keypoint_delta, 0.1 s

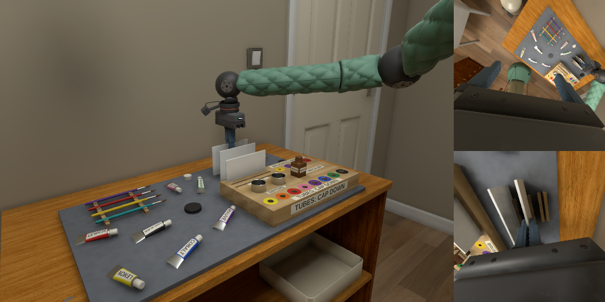R 3 296 964, 0 100 0, -58 0 81, 3. L -305 -221 534, 0 100 0, 45 0 89, 110. Camera 403, -1 31 95, 100 3 0

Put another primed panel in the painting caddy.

R500471501497500503502500496 L500500500
